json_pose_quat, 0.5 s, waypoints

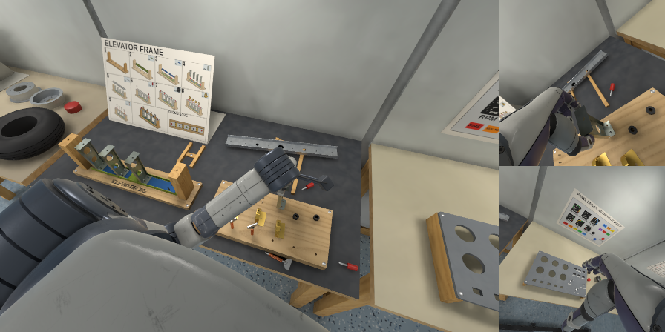R 392 -470 556, 0 0 -100, 100 0 0, 96, tips 15 -12 123, 21 106 124, 4 106 125, -13 107 122, -28 104 102. L 463 157 158, -1 0 -100, -96 -27 0, 27, tips 15 -17 124, 15 -75 125, 6 -44 65, -10 -41 57, -21 -41 52. Base. Camera 112 42 700, 51 34 -79, 56 -83 0
{"right": {"position": [0.392, -0.470, 0.556], "rotation": [0.000, -0.707, -0.707, 0.000], "gripper": 0.096, "thumb": [0.015, -0.012, 0.123], "index": [0.021, 0.106, 0.124], "middle": [0.004, 0.106, 0.125], "ring": [-0.013, 0.107, 0.122], "little": [-0.028, 0.104, 0.102]}, "left": {"position": [0.463, 0.157, 0.158], "rotation": [0.001, 0.797, -0.604, -0.003], "gripper": 0.027, "thumb": [0.015, -0.017, 0.124], "index": [0.015, -0.075, 0.125], "middle": [0.006, -0.044, 0.065], "ring": [-0.010, -0.041, 0.057], "little": [-0.021, -0.041, 0.052]}, "base": [0.000, 0.000, 0.000]}

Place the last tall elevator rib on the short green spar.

{"left": {"position": [0.452, 0.228, 0.192], "gripper": 0.012, "thumb": [0.016, -0.036, 0.121], "index": [0.017, -0.057, 0.121], "middle": [0.006, -0.044, 0.064], "ring": [-0.010, -0.044, 0.056], "little": [-0.021, -0.041, 0.051]}}
